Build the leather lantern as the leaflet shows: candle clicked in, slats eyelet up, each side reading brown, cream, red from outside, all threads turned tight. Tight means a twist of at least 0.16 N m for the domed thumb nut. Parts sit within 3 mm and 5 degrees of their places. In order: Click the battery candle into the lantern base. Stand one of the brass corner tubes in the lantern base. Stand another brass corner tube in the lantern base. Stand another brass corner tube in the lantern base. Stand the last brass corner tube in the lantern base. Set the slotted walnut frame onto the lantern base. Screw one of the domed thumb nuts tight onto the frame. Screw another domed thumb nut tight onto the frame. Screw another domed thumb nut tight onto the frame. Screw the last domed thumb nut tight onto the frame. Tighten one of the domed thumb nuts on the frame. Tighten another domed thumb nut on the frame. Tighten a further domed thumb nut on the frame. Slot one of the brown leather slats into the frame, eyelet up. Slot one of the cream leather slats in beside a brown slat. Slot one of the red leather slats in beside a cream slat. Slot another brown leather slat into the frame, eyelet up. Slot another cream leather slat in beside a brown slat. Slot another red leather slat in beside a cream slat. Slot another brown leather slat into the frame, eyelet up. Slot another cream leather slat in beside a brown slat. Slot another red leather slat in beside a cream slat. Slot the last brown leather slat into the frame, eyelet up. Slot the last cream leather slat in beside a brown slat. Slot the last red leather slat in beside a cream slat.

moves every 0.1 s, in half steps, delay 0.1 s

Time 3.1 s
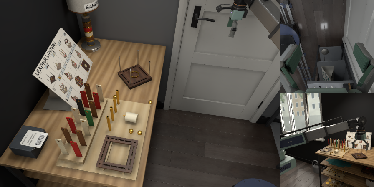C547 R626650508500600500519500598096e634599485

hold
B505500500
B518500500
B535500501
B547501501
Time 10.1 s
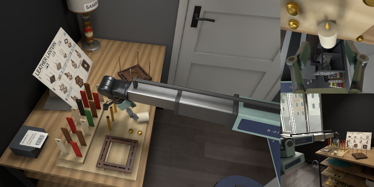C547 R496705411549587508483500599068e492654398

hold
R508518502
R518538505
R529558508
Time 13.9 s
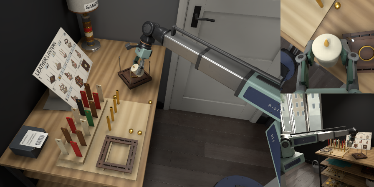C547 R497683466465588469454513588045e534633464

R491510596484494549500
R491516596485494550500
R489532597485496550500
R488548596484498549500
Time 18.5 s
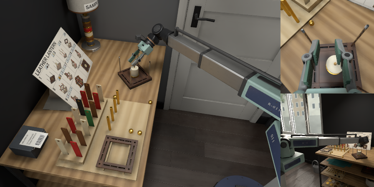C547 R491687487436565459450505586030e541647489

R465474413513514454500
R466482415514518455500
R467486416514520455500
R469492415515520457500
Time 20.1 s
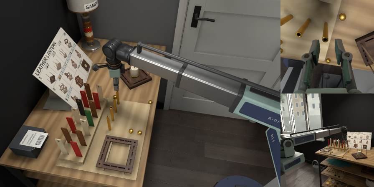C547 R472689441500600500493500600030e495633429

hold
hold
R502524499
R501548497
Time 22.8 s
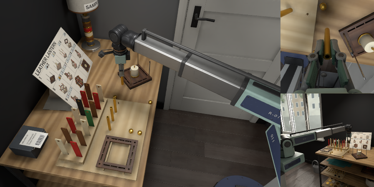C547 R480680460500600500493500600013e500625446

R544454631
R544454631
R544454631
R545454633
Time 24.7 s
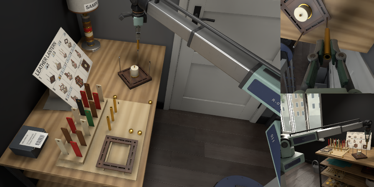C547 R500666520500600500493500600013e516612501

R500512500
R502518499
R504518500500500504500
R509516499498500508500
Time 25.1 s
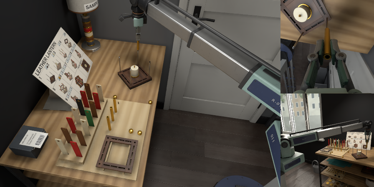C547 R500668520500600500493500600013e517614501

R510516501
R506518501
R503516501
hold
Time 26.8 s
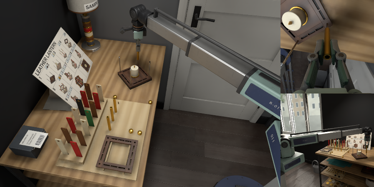C547 R500689520500600500493500600013e517633501

R500556500
R500534500
hold
hold
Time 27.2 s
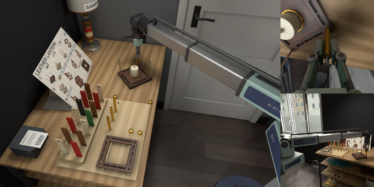C547 R500700520500600500493500600013e517642501

R500504500500500500517
hold
hold
R500500500
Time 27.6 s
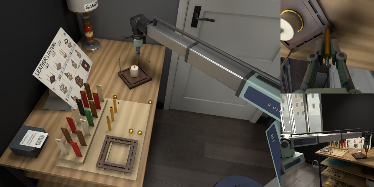C547 R500700520500600500493500600020e517643501

hold
hold
hold
R500476500
R499450498
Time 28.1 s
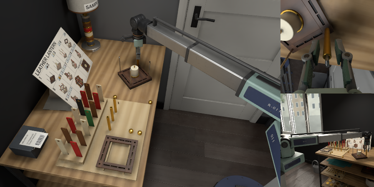C547 R500700520500600500493500600030e517643501

R496416491
R494398476500502500500
R483412440500504500500
R471438404500508500500
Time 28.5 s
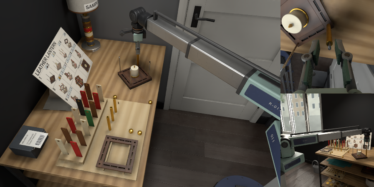C547 R499686516500600500494500600030e516630498

R463472376500510500500
R458490365499510498500
R458502361499510498500
R456506359500510500500
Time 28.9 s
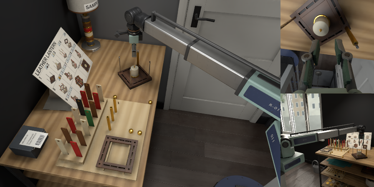C547 R492682496500600500499500600030e511627479

R458506361500512500500
R458506361500512500500
R458506361498512501500
R456506359498510501500
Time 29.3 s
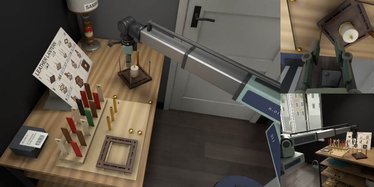C547 R486683476500600501504499600030e506627463

R458506361498510501500
R458506361500510500500
R458506361500512500500
R458508361500512500500
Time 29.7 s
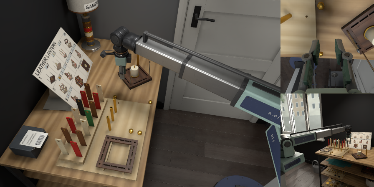C547 R479684454500600500510500599030e501628443

R458514361500512500500
R460528369498510501500
R469560396
R479586430498504501500
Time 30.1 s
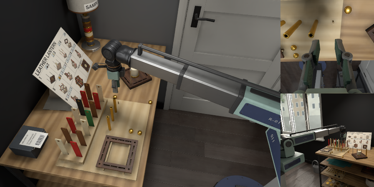C547 R472688430500600500517500599030e494632419

R489594464
R495580484
R500552496
hold
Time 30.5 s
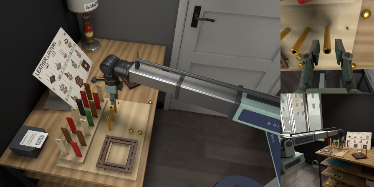C547 R470701425500600500518500598030e493642415

hold
hold
hold
R500500500500500500476
hold
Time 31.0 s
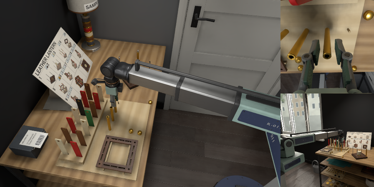C547 R470703426500600500518500598030e493645415

hold
hold
hold
hold
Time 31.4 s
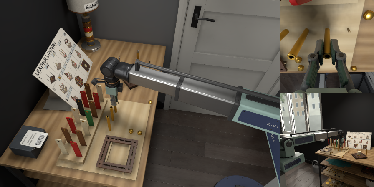C547 R470703426500600500518500598013e493645415

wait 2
R500478500
R502454503
R512422518
R527406538
R547404565
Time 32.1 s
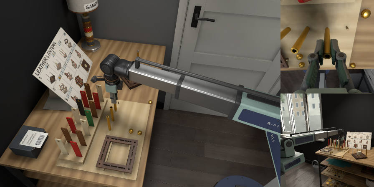C547 R471697426499600500518500598013e494640416

R559416583
R570430597
R573442605
R577448608
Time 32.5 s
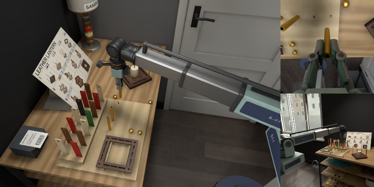C547 R479683438499600500518500598013e501627426

R578452609
R579452611
R579454611
R577454612
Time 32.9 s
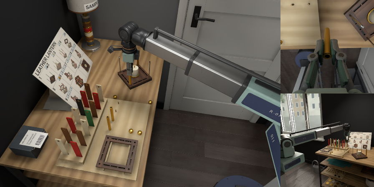C547 R492675455499600500518500598013e512620441

R576454610
R578454609
R578456609
R578460609
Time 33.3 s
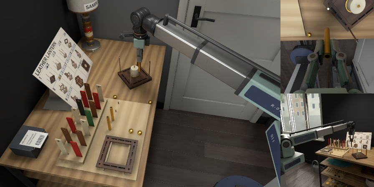C547 R504667473499600500518500598013e523614457

R573472603
R554498577
R532522546
R513528520
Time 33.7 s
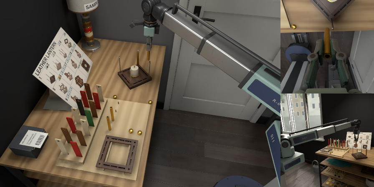C547 R517663490499600500518501598013e534610473

hold
hold
hold
hold
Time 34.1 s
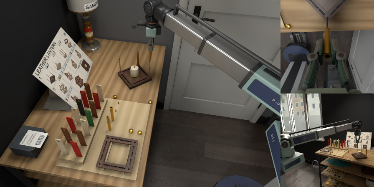C547 R518666492500600500518500598013e535612474

R499502498
R499504498
R499512498
R500518500
R504520500500500504500
R509516499503500508500
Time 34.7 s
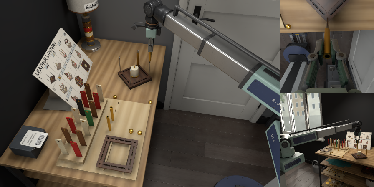C547 R518667492500600500518500598013e535614473

R509516499
R506518498
R503516501
hold
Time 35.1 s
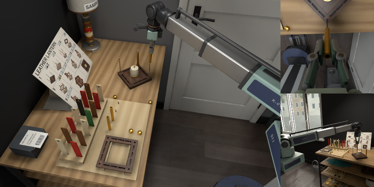C547 R519670491496600501518500598013e538616472

hold
hold
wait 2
R502500499
R503500501
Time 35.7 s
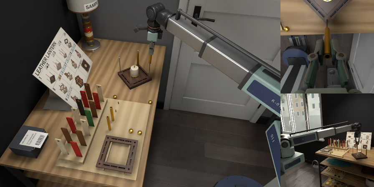C547 R519671492496600501518500598013e538617473

hold
hold
hold
R496512500500500496500
R491524501499500491500
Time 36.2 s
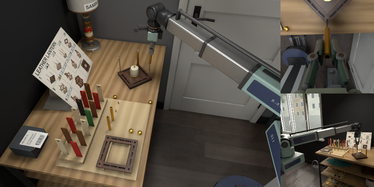C547 R519671492496600501518500598013e538617473

R491542501
R494556502
R498580501
R500602500
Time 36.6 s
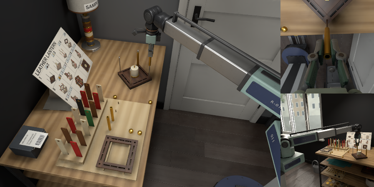C547 R518677492500600500518500598013e535622473

R500606500
R500598500
R500576500
R500556500
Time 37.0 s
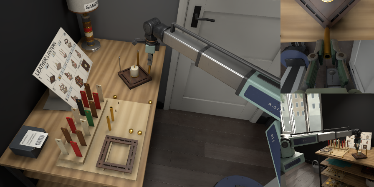C547 R518693492500600500518500598013e535636473

R502534499
hold
hold
hold
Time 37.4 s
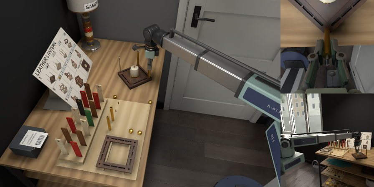C547 R518700492500600501518500598013e535642473

R502504499500500500517
hold
hold
hold
hold
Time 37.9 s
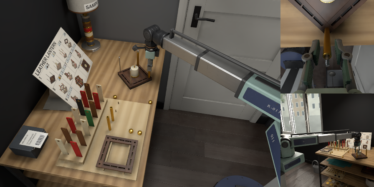C547 R518700492500600501518500598030e535643473

hold
hold
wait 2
R498478501
R498452501
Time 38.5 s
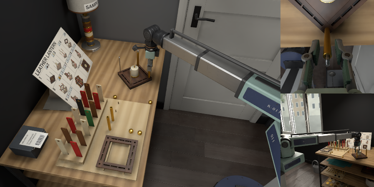C547 R518700492500600501518500598030e535643473

R496418493
R491400482
R470412450
R451436420
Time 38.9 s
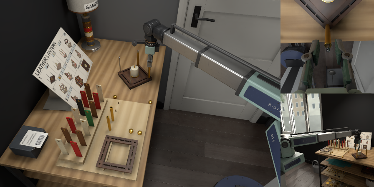C547 R517690491499600501518499598030e535634472

R434470395
R429490384
R427502380
R426504379497502499500
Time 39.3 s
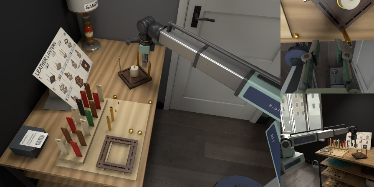C547 R508682477500600501518499598030e527627459

R426506379
R426506379
R426508379500500500500
R426506379
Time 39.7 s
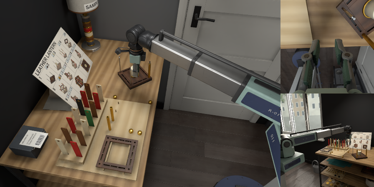C547 R496683457500600500519500598030e516627443

R426506379
R426506379
R426506379
R426508379
